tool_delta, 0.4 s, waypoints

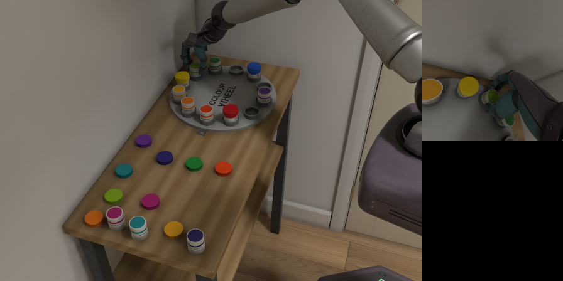R -80 804 1240, -1 100 0, -72 0 70, 30, tips 15 24 124, 24 69 125, 6 70 125, -10 43 56, -22 41 51. Base. Camera 848, -3 66 75, 100 4 0

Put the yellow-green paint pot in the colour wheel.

R500500500500500500519t500491500i500510500m500510500r500497503l501497503 B500500500
